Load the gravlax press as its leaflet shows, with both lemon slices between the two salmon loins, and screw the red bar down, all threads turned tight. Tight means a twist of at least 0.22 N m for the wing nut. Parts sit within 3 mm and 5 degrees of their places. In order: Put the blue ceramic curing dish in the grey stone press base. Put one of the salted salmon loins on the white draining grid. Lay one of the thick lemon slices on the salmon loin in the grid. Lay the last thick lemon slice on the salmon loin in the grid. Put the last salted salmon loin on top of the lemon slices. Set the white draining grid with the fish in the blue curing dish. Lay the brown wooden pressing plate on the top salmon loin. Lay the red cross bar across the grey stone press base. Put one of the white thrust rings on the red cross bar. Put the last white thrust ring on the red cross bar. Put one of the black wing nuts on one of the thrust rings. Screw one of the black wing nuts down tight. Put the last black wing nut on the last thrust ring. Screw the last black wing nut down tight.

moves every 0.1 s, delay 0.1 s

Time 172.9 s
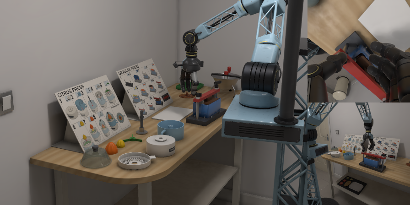C517 R552661848500600500474500597047t500462676i530532678m500533678r470532678e644536806

R519500505500494500500
R519500497500494500500t500503499
R518500490500494500500t500501500
R513500483500494500500
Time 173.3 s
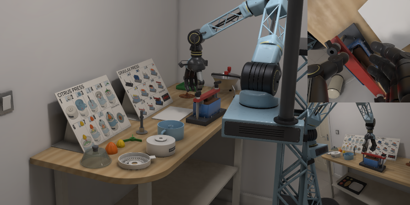C517 R560661851500600500466500594042t500467675i530532678m500533678r470532678e651537805

R507501479500494500500t500498501
R499501478500494500500
R492500479500494500500t500496501e495493496
R485500483500494500500
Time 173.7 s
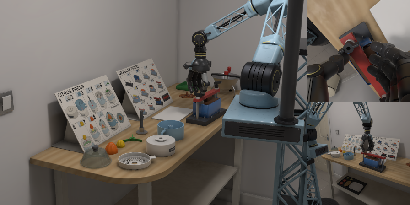C517 R563661843500600501457499590041t500468675i530532678m500533678r470532678e655535801

R480500488500494500500t500496501
R477500495499494500500
R477500503499495500500
R480500510500495500500
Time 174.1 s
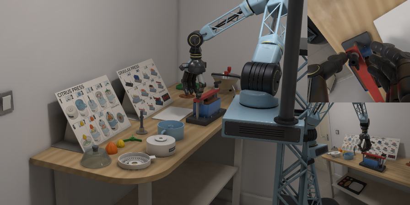C517 R555661838500600500449500586046t500464676i530532678m500533678r470532678e649535803

R485500516500495500500
R493500519500496500500t500502499
R501500521500496500500t500503499
R508500518501496500500t500504499
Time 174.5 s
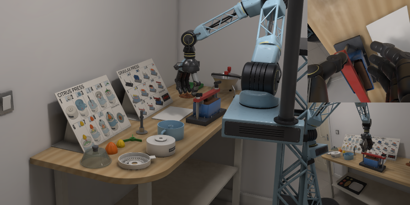C517 R549661844500600500443500582048t500462677i530532678m500533678r470532678e645539809

R514500515501496500500t500504499
R519500508500496500500
R522500501500497500500
R520500493500497500500
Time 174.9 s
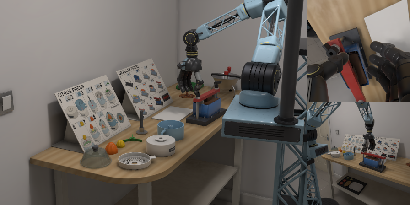C517 R554661850500600500438500579043t500467675i530532678m500533678r470532678e649542809

R516500486
R510501481500498500500
R504500479500498500500t500497501
R497500479500498500500
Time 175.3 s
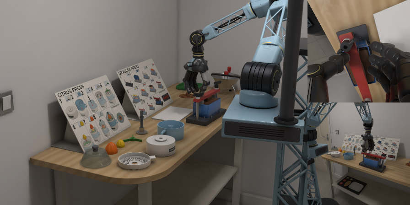C517 R561661846500600500436500577041t500468675i530532678m500533678r470532678e655540805

R492500482t500496501e493492496
R491500488
R494500493
R502500497t500498500
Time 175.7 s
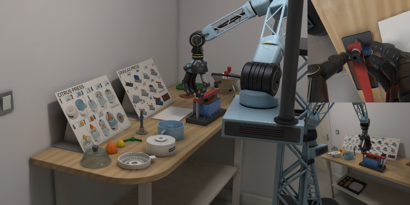C517 R559661838500600501434500575044t500465676i530532678m500533678r470532678e654537803

R507501499
R505500499t500499500
Rt500501500
R500500500
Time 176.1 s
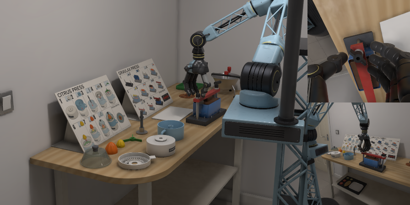C517 R560661837500600500434500575046t500464676i530532678m500533678r470532678e655536802

hold
R501500500500499500500t500502500i500497500m500498500r500498500
R500501500500497500500t500506500i500494500m500494500r500495500
R500502500500496500500t500509500i500491500m500491500r500492500
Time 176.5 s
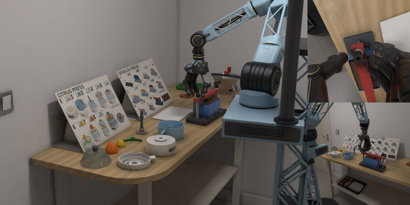C517 R560661837500600500434500575045t500464676i530532678m500533678r470532678e655537802

Rt500511500i500489500m500489500r500490500
R500500500500499500500t500512500i500489500m500488500r500489500
R500500500t500505500i500495500m500495500r500495500
R500500500500501500500t500505500i500496500m500495500r500496500
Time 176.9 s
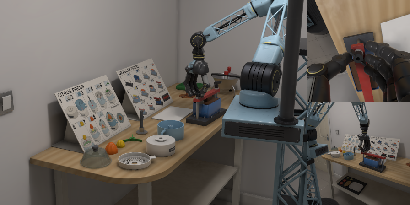C517 R560662837500600500431500573023t500475676i530521678m500521678r470522678e655537803

R500500500500505500500t500502499i500499499m500499499r500501500
R500500500500512500500t500508497i500496498m500496498r500498499
R500500500500521500500t500513495i500494498m500493497r500495498
R500500501500530500500t500515494i500494498m500491497r500494498
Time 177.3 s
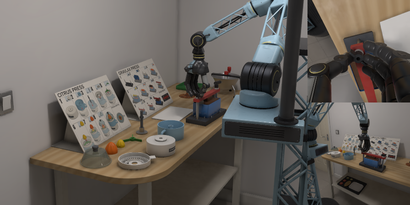C517 R560662837500600500435500576019t500477676i530517678m500520678r470519678e655536802

R500499501500538500500
R500499501500543500500
R499499502501545500500t500513495m500490497
R500499502501546499500r500499500
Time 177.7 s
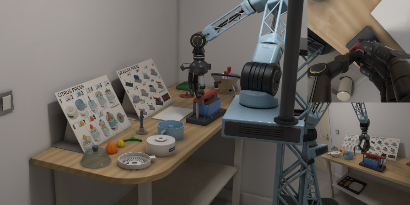C517 R561662837500600500478500597017t500479675i530511676m500520678r470514676e649529798

R500499502500545500500e476479487
R500499502500544500500
R500499502500539500500
R500499502500532500500
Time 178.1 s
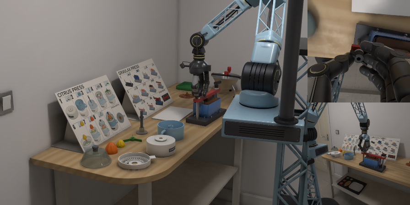C517 R561662836500600500550500587017t500479675i530511675m500520678r470513676e639521793

R500499503500522500500
R500499502501514500500
R500499503501507500500
hold
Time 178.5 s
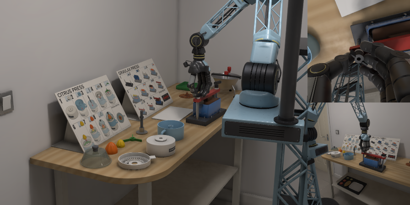C517 R560662836500600500576500565017t500479675i530511675m500520678r470513676e634517790

hold
Rt500509497m500493498
Rt500502499m500498499
Rt500499500i500501500m500501500
Rr500501500
Rt500499500i500502500m500502500r500502500
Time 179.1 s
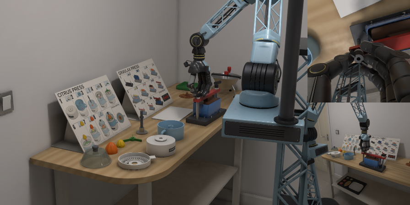C517 R561662837500600500577500564019t500478676i530511675m500520678r470513676e634517790

R499499502500501500500i500502500m500502500
Rt500497499i500504500m500505500r500505500
Rt500493499i500512501m500509499r500510501
Rt500487500i500516502m500513500r500514502
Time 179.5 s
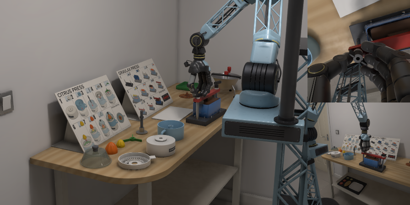C517 R561662837500600500577500564023t500476676i530513675m500522678r470515676e634517790

Rt500486500i500515502m500509500r500514502
R499500500t500488499i500510501m500504500
Rt500496500i500505501
R501500500t500502500
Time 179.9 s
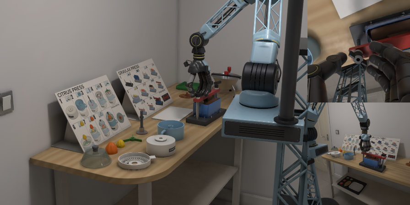C517 R560662837500600500577500563047t500462675i530530677m500533678r470530678e634517790

hold
Rt500504500i500501500r500501500
hold
hold
R500490500
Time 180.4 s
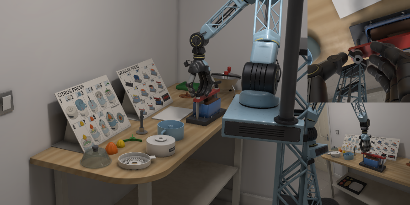C517 R561662837500600500577500563045t500465675i530532678m500533678r470532678e634517790

R500479499
R500468498504500502500
R500463498508500504500
R501463498512500505500
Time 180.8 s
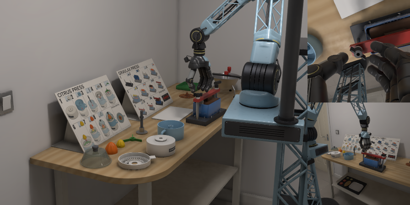C517 R561654837499600503577499563044t500465675i530532678m500533678r470532678e636513783

R501468498514500506500
R501475498512500505500
R501481499509500504500
R500485500507500503500e488486467
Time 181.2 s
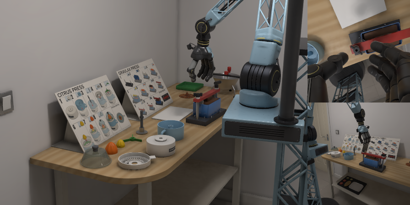C517 R561640836491597521578493563044t500465675i530532678m500533678r470532678e634501762

R500485500506500503500e476484462
R500483499505500503500e469484459
R500482499504500502500e469487462
R500487501e481493476
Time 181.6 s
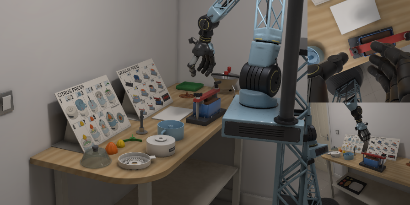C517 R561633836487595530578491562044t500465675i530532678m500533678r470532678e625494746

hold
R500500501500500500500
hold
hold
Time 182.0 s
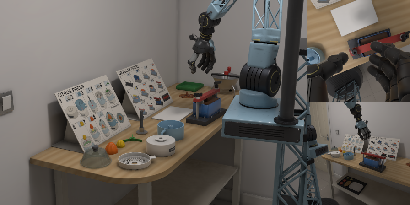C517 R561629837487594531578491562044t500465675i530532678m500533678r470532678e620492739

hold
hold
hold
hold
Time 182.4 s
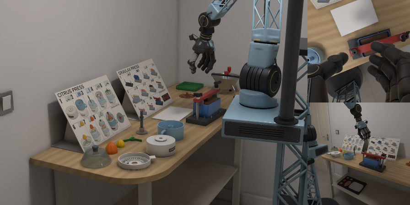C517 R561629837487594532578490562044t500465675i530532678m500533678r470532678e620492740

hold
hold
hold
hold
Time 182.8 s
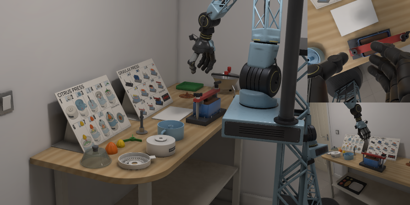C517 R561629837487594532578490562044t500465675i530532678m500533678r470532678e621492740

hold
hold
hold
hold
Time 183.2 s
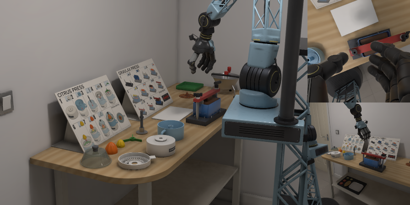C517 R561629837487594532578490562044t500465675i530532678m500533678r470532678e621492740

done
